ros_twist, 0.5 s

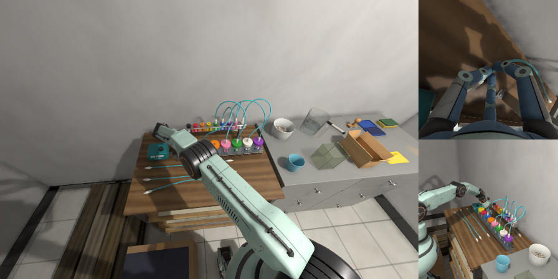R 693 344 814, 52 -18 -84, 11 -96 27, 7, tips 0 -1 146, 16 9 146, -8 13 146. Base. Head -6 50. Camera 46 202 1552, 64 -7 -77, -11 -99 0

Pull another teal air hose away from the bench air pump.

twist: {linear: {x: -0.016, y: 0.005, z: 0.045}, angular: {x: 0.00, y: 0.00, z: 0.00}}
gripper: {position: 0.005}
thumb: {thumb_x: 0.000, thumb_y: 0.006, thumb_z: 0.001}
index: {index_x: 0.000, index_y: 0.000, index_z: 0.000}
middle: {middle_x: 0.000, middle_y: 0.000, middle_z: 0.000}
cmd_vel: {linear: {x: 0.000, y: 0.000}, angular: {z: 0.000}}
head: {pan: 0.00, tilt: 0.00}
